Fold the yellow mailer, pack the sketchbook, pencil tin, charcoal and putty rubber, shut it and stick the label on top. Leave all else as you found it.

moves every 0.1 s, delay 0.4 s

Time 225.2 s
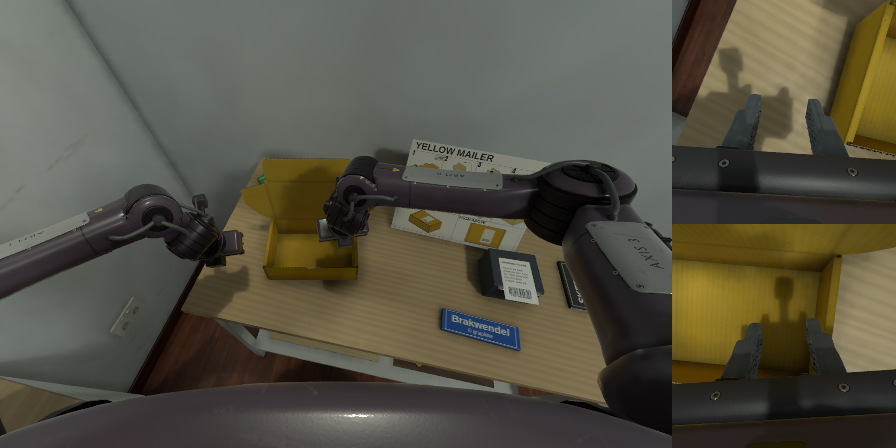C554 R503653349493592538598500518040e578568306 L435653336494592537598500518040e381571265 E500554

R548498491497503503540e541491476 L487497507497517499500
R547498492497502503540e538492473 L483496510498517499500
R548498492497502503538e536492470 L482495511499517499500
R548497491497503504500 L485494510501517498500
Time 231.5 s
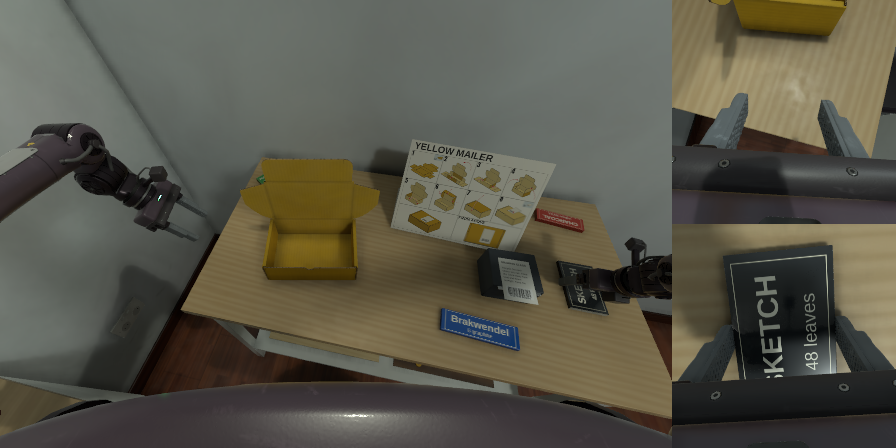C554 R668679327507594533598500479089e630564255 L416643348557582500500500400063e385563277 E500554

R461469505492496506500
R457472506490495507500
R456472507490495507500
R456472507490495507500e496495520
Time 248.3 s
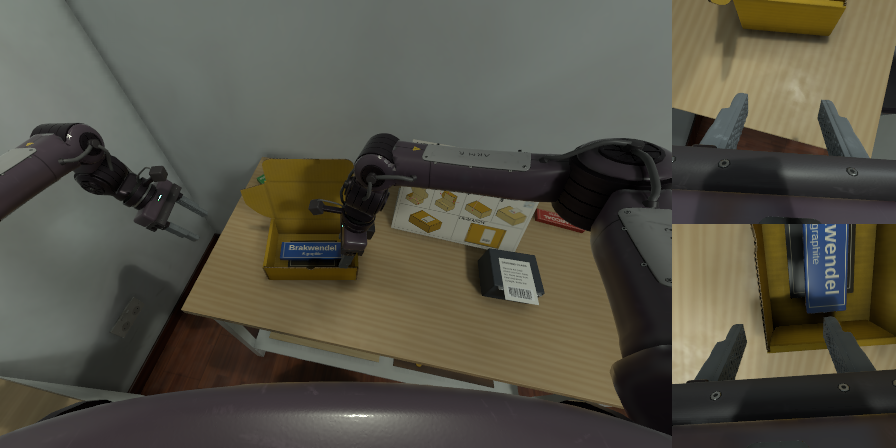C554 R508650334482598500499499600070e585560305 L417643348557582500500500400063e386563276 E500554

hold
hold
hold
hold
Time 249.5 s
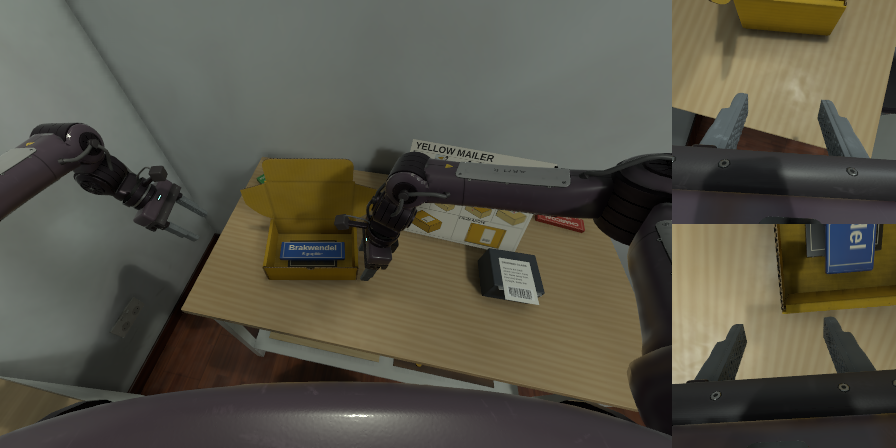C554 R519655330482598500499500600070e595561301 L417643348557582500500500400063e386563276 E500554

R503499498500500500500 B489477516
B485470521
B483463526
R501499499 B480456530
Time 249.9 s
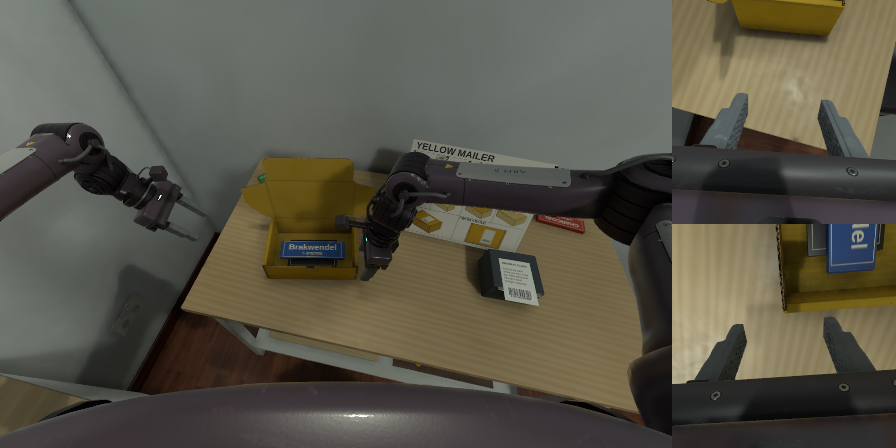C555 R519655329483598500499500600070e595561300 L417643348557582500500500400063e386563277 E500554

B478451534
B476447537
B475443540
B473440542
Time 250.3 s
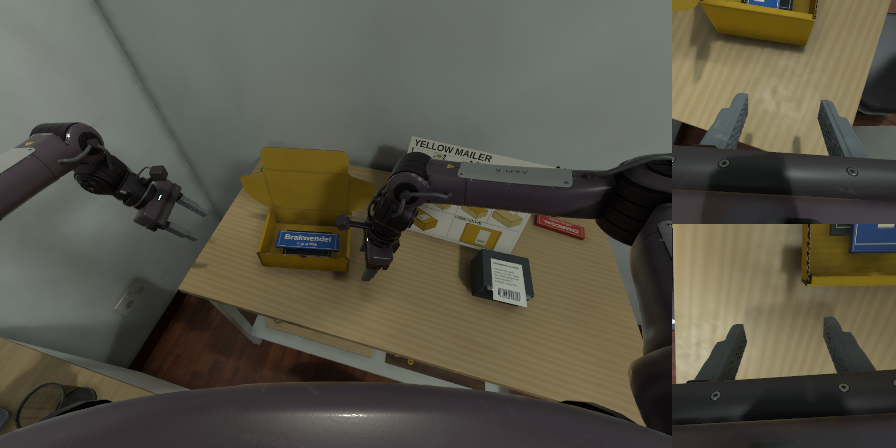C554 R519655329483598500499500600070e594561301 L417643348557582500500500400063e384562279 E500554

B472439543
B472438543
B473438543
B474439542
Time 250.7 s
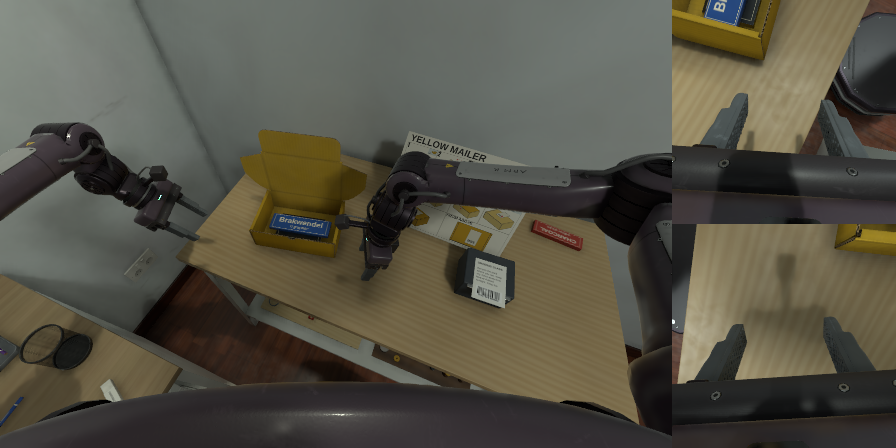C554 R519655330483598500499500600070e593561301 L417643348557582500500500400063e384563280 E500554

B475442540
B476446538
B477450536
B479455532
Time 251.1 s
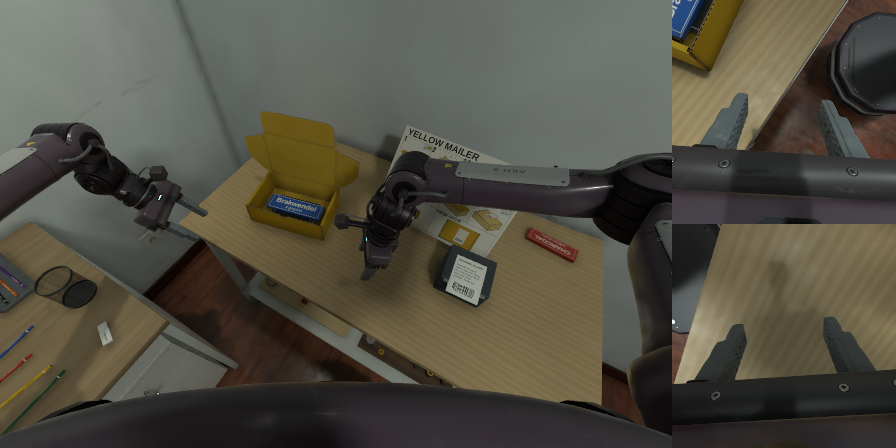C554 R519655330483598500499500600070e592561301 L417643348557582500500500400063e383563281 E500554

B482461527
B485468522
B488475518
B492482513
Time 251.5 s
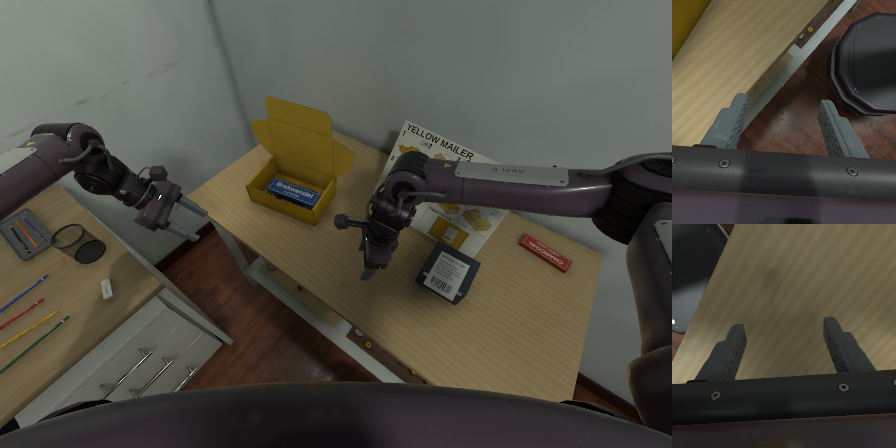C554 R518655330482598500499500600070e594561301 L416643348557582500500500400063e385563277 E500554

B495490507
hold
hold
hold
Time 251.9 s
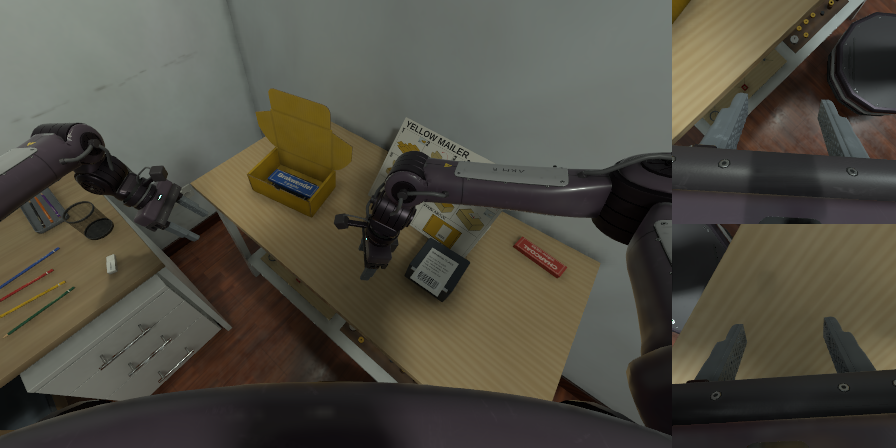C554 R518655330482598500499500600070e593561302 L416643348557582500500500400063e385563277 E500554

hold
hold
hold
hold
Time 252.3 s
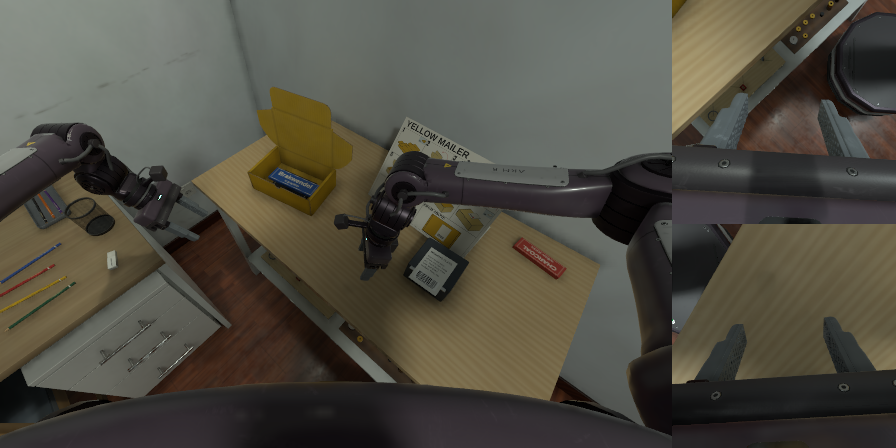C554 R518655330482598500499500600070e594561301 L416643348557582500500500400063e386563277 E500554

hold
hold
R523498501501503500507
R545497503501505500500
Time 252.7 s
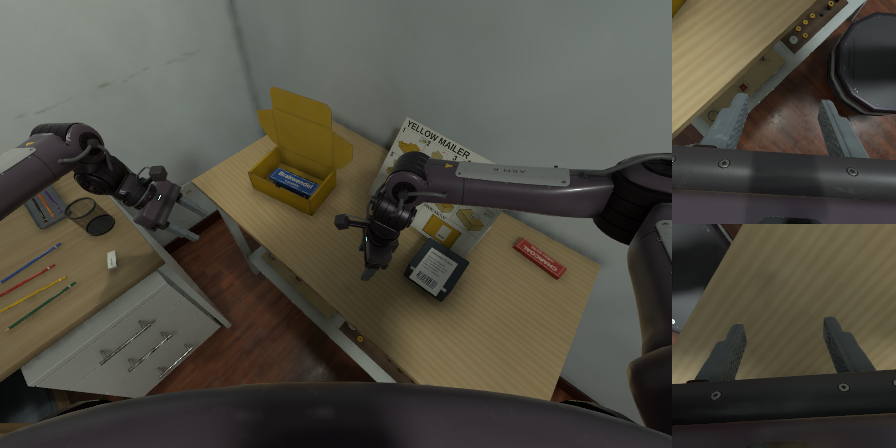C554 R519655330483598500499500600070e594561301 L417643348557582500500500400063e386563276 E500554

R553496503501506500500
R552496503501507500500
R550497503501506499500e525493478
R549497504501506499500e523493477
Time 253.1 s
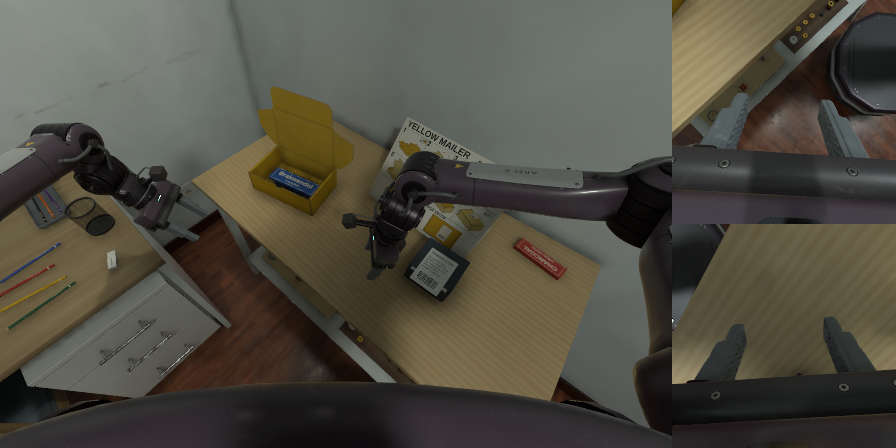C554 R523654330483599501501499600070e598560299 L417643348557582500500500400063e386563276 E500554

R549497504501506500500e521494477
R550498503501507499500e519495477
R551499503501509499500e517498476
R551501503502512500500e515497477
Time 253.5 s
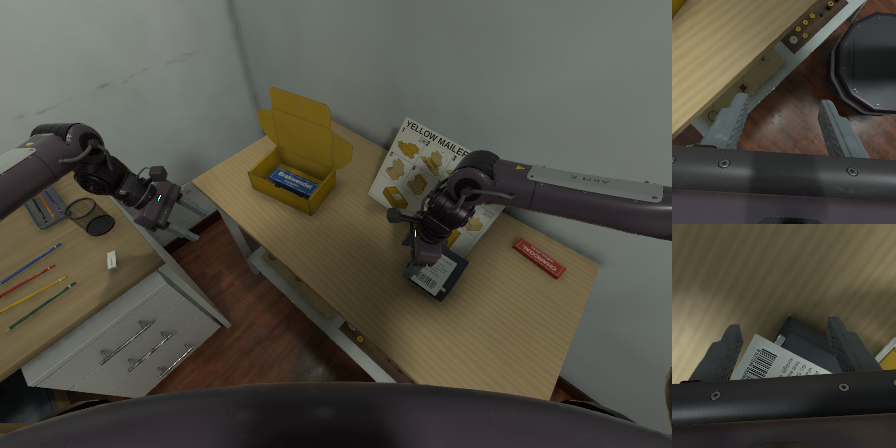C554 R548653333484599504511498599077e612558288 L416643348557582500500500400063e385563277 E500554

R551504503503515500500
R550504504503516500500
R550505503503517500500
R550506504503517500500
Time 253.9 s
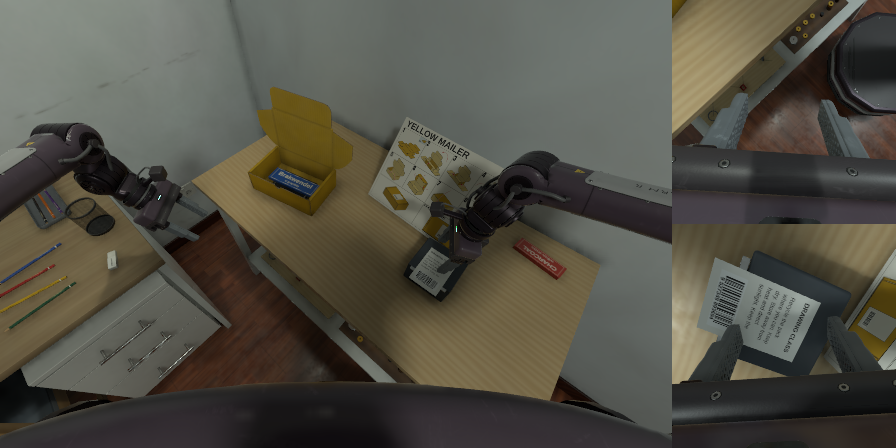C554 R570653335485599508524496597077e622556276 L416643348557582500500500400063e385563277 E500554

R549506505503515500500
R548507506503513501500
R549509507502510501500
R549509509502508501500
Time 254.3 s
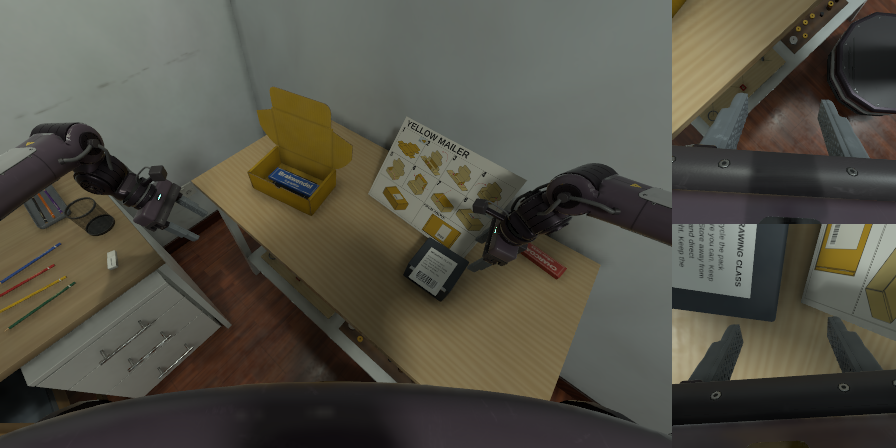C554 R592655337488598516548492587077e628555265 L416643348557582500500500400063e385563277 E500554

R548509510502508500500
R547509510502508500500e495502511
R547509510502507501500
R548508510502507501500
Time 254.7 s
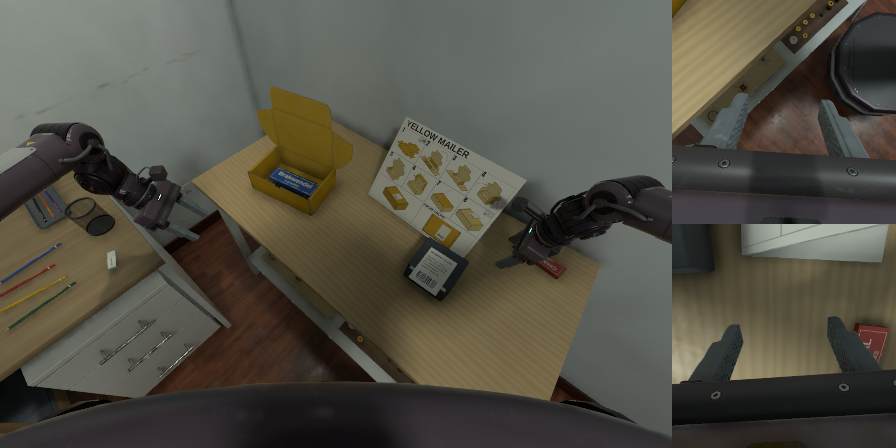C554 R614658341489597521563490577077e629556260 L416643348557582500500500400063e385563277 E500554

R547510509502507500500
R544508508502507500500
R526504505
R508500501501502499500
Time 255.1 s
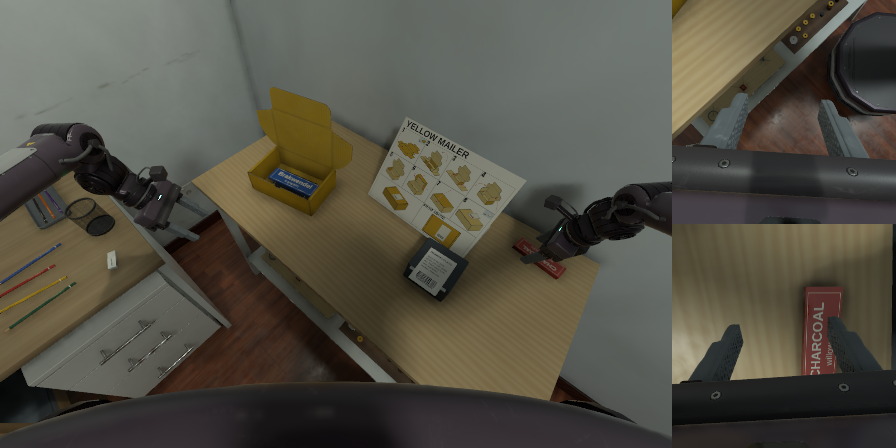C554 R636663346490596524572490569077e628558264 L416643348557582500500500400063e385563277 E500554

hold
hold
R499499498500500500500
hold
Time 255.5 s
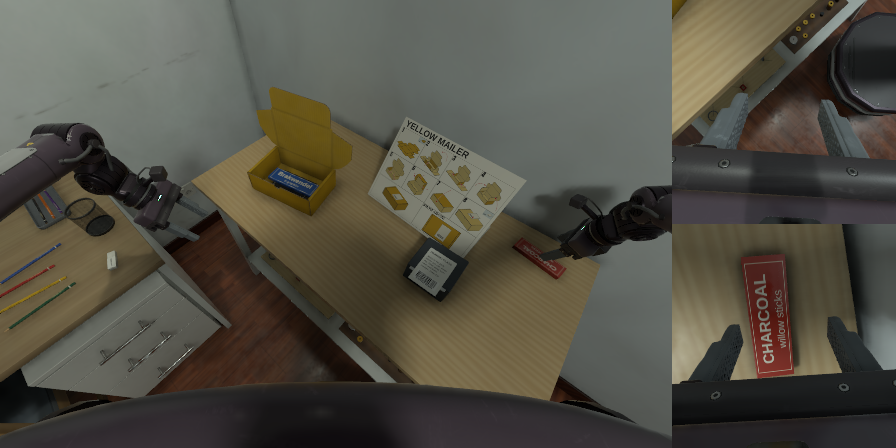C554 R651667349492596527577489563077e623563271 L416643348557582500500500400063e385563277 E500554

hold
R499499499 L500500500
L499500499
hold
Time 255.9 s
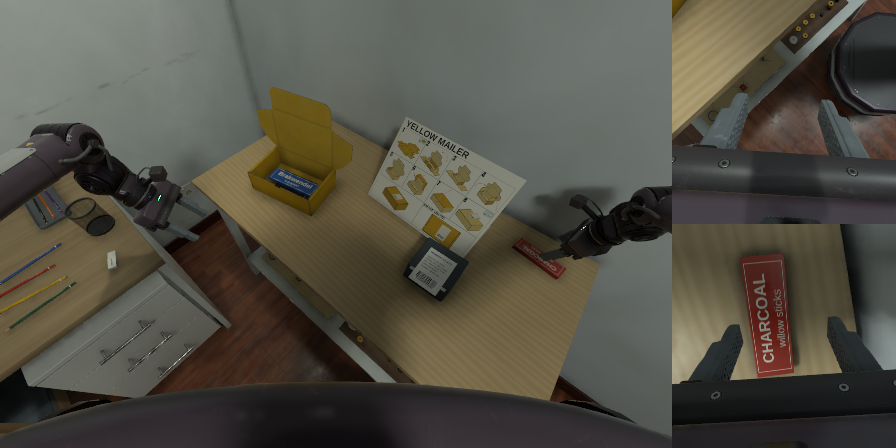C554 R651666349492596527577488562077e624563271 L416643348557582500500500400063e385563277 E500554

hold
hold
R498509493500501500492
R496519487500502500500
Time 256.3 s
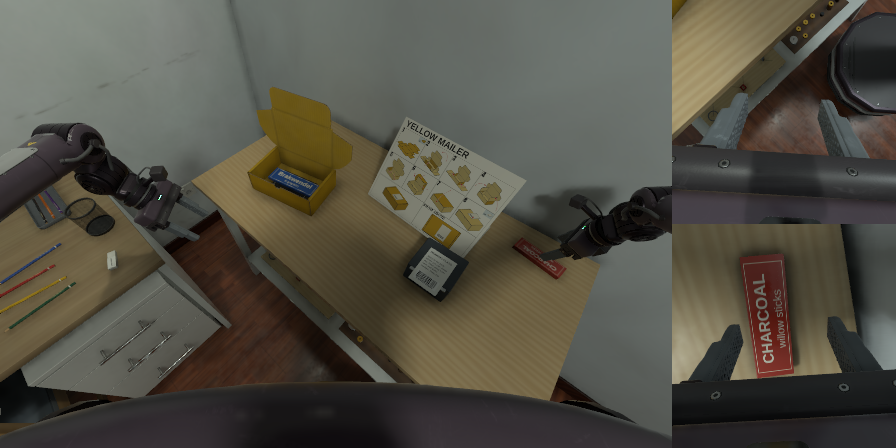C554 R651666349492596527577488563077e623563271 L416643348557582500500500400063e385563277 E500554

R497521490
R499517496
R499512499
R499508499
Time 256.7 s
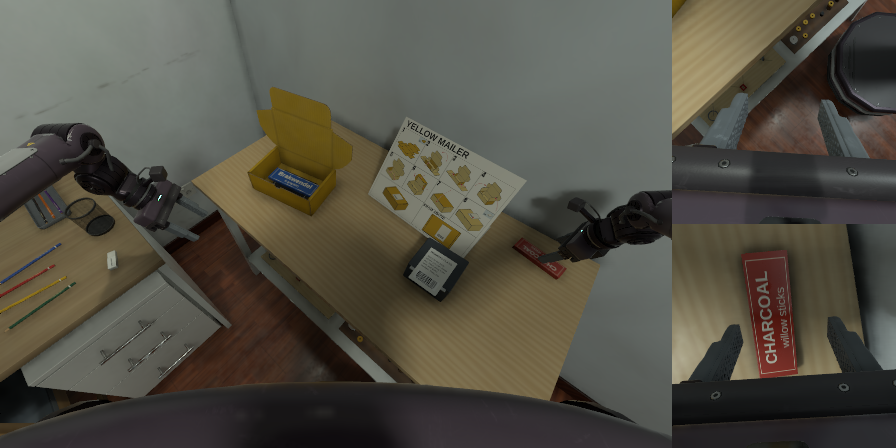C554 R651668348492596527578488562077e624563270 L416643348557582500500500400063e385563277 E500554

R499504499
hold
hold
R500500498500500500464
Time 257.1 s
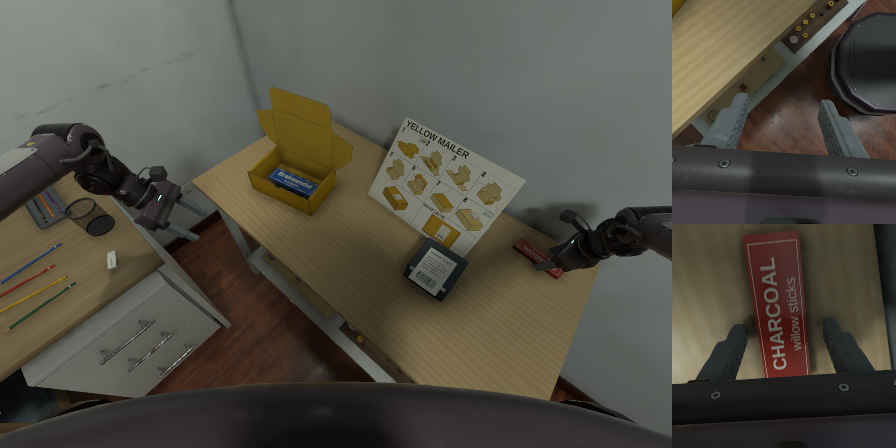C554 R650676346493596527578489561069e622567271 L416643348557582500500500400063e385563277 E500554

hold
hold
hold
R500499499
hold
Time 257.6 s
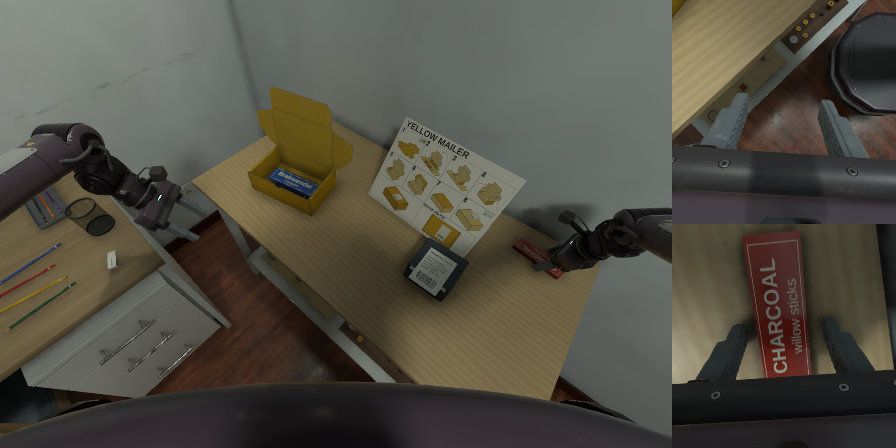C554 R650678346492596528578489561069e622568271 L416643348557582500500500400063e385563277 E500554

hold
hold
hold
hold
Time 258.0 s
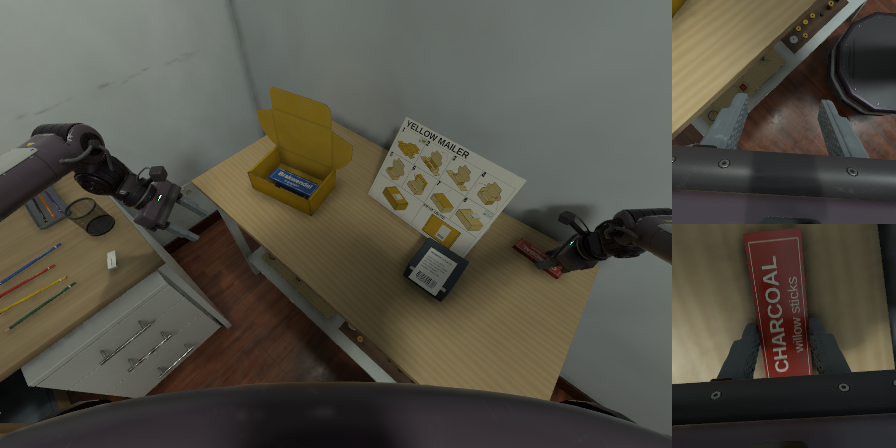C554 R650678346493596527578489561044e622568271 L416643348557582500500500400063e385563277 E500554

R497498499
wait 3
R488485488495500499500
R477472477490500499500
R473468474489500499500
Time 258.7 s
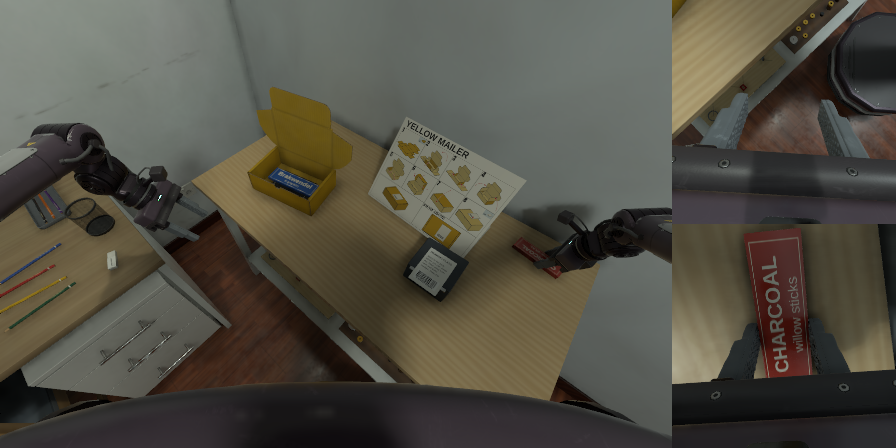C554 R650678346493596527578489561044e622568271 L416643348557582500500500400063e385563277 E500554

R470470477489500500500e506482494
R466472484492500503500e504485495
R462474490495500507500
R459475494497501508500
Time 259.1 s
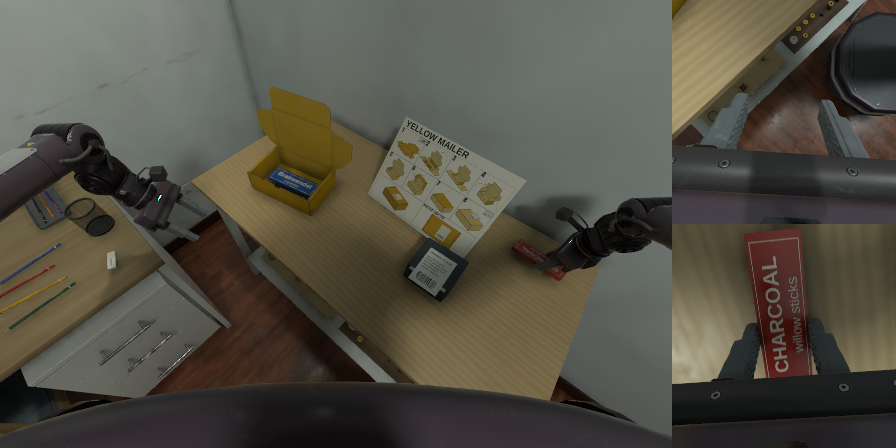C554 R643670339494598519578493562044e625563267 L416643348557582500500500400063e385563277 E500554

R458475496498501508500
R457476496497500509500
R458477498498500509500
R463479503501501505500
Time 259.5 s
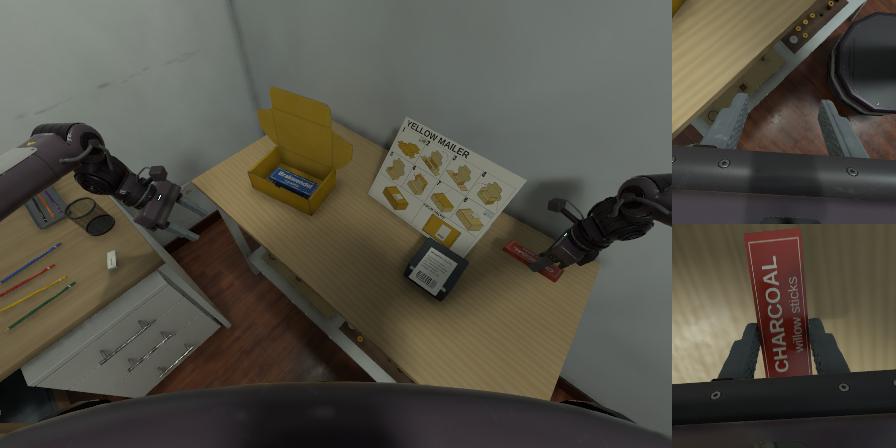C554 R628658333488599509578504562044e629556261 L416643348557582500500500400063e385563277 E500554

R471482508503501501500
R480485514507500496500
R486488520511499491500
R489489522513500489500
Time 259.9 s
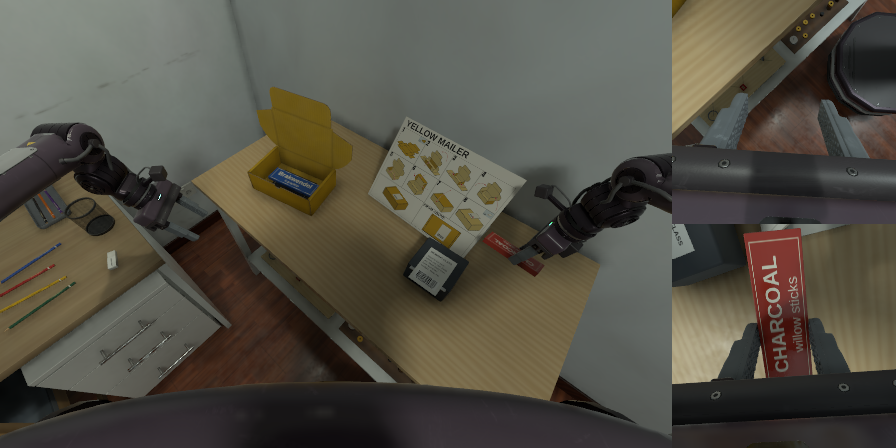C554 R610648333477597506578514561044e630554259 L416643348557582500500500400063e385563277 E500554

R491489521512500490500
R495493513507500494500
R498498503503500498500
hold
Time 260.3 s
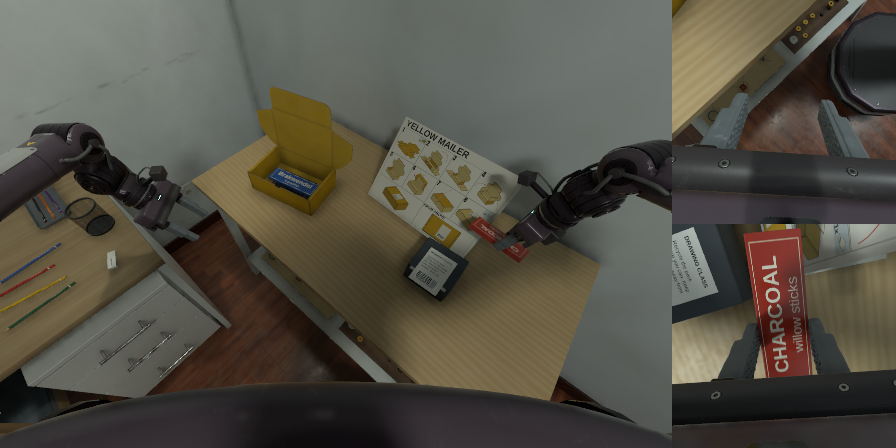C554 R601642340486597519579500562043e630553258 L416643348557582500500500400063e385563277 E500554

hold
hold
R500499499
hold
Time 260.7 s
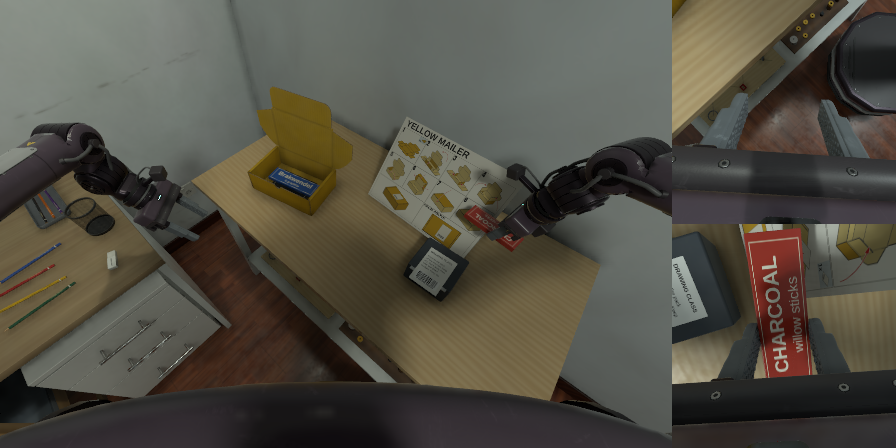C554 R600640345493596528578488561044e630553259 L416643348557582500500500400063e386563277 E500554

R501499499
hold
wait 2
B501502499
B504507495
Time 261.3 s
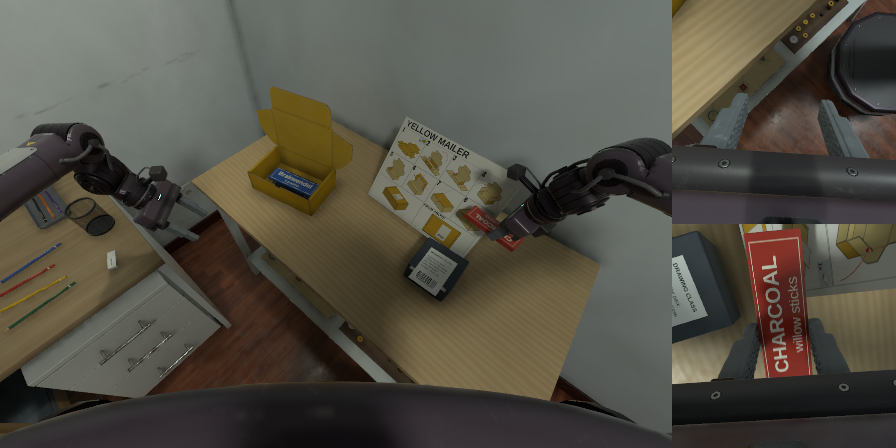C554 R600640345493596528578488561044e630553259 L416643348557582500500500400063e385563277 E500554

B508515489
B511523483
B515530479
B519537474
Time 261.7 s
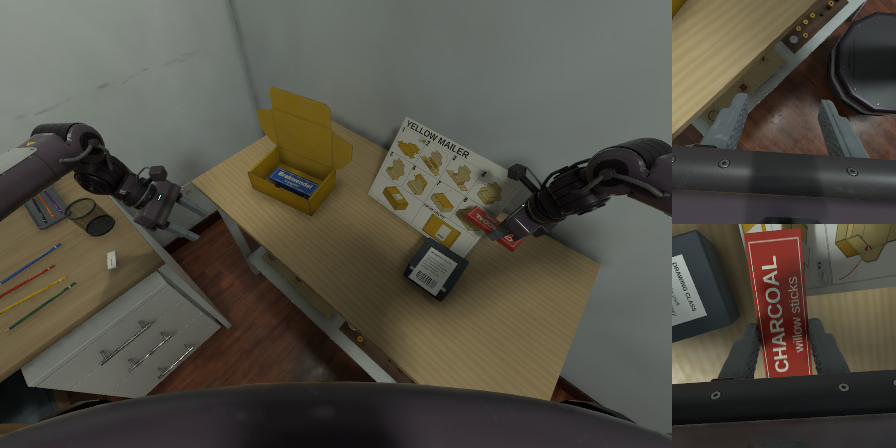C554 R600640345493596528578488561044e630553259 L416643348557582500500500400063e385563277 E500554

B523543470
B526548466
B528552463
B529555460
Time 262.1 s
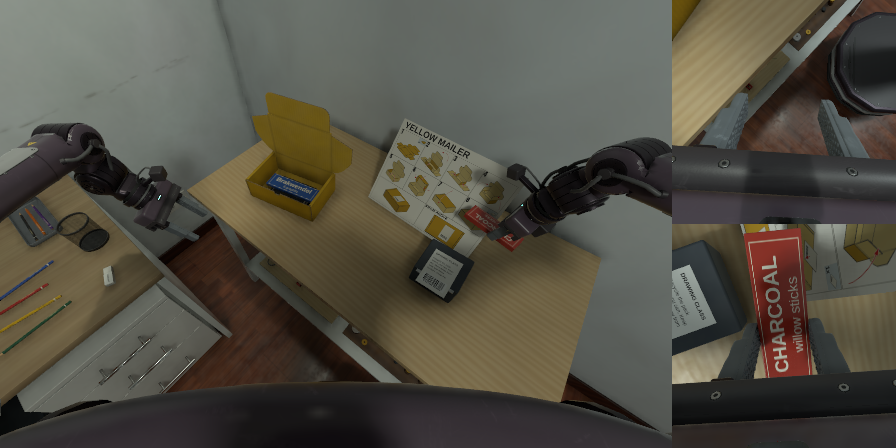C554 R599640346493596528578488561044e631553260 L416643349557582500500500400063e386563276 E500554

R499499499 B531557458
B532559457
B532559457
B532559458
